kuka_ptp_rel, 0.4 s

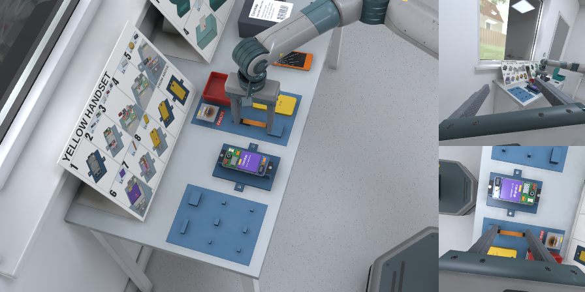R joints 88 36 -87 85 -88 87 -39, 686 -209 48, 0 10 -99, 100 -4 0, 77. L joints 4 45 52 118 -68 79 -11, 472 463 287, 72 -69 -7, -65 -71 27, 128. Torso joints 596. Base. Camera 444 546 1407, 20 -43 -88, -96 -26 -10

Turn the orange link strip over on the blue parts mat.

R: PTP_REL {A1 2.79, A2 -6.01, A3 -6.01, A4 1.49, A5 -4.92, A6 8.69, A7 7.17}
R: GRIP(68.1)
